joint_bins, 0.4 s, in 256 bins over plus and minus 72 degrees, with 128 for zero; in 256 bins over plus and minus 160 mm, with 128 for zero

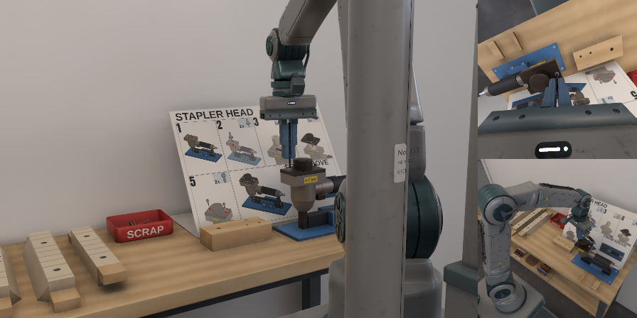R joints 29 11 12 106 -3 63 1, 475 -134 180, -1 0 -100, 27 96 0, 3. Torso joints 416. Camera -392 457 355, 87 -47 -18, -48 -88 -3

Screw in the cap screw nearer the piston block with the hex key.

119 127 116 129 131 128 213 1 128
